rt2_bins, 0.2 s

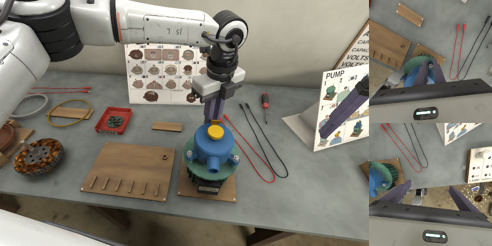R 441 -287 278, 0 0 -100, -11 -99 0, 128. L 505 30 181, 0 0 -100, 72 -69 0, 18. Base. Head 15 48. Camera 146 21 560, 65 17 -74, 26 -97 0

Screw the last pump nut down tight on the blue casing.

0 128 128 128 128 128 128 0 126 129 128 128 128 191 255 128 128 128 128 128
